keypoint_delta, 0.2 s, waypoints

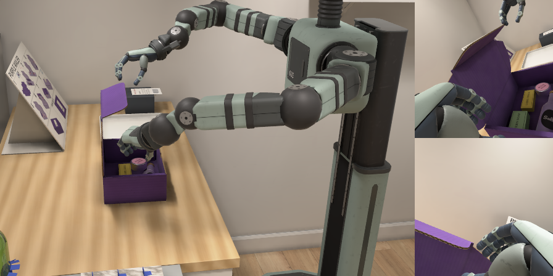R -215 462 1521, -27 80 -54, -95 -32 0, 35, tips 13 15 105, 18 63 105, 3 63 106, -10 64 102. L -147 560 1220, -1 88 48, 80 29 -52, 35, tips 13 -15 104, 18 -63 105, 3 -63 105, -11 -63 102. Base. Camera 1530, 1 39 92, 100 -3 0

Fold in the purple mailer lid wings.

R439527535545487481532503478t500499500i500500500m500500500 L506487473503488528482489508t500501500i500500500m501500500r500500500
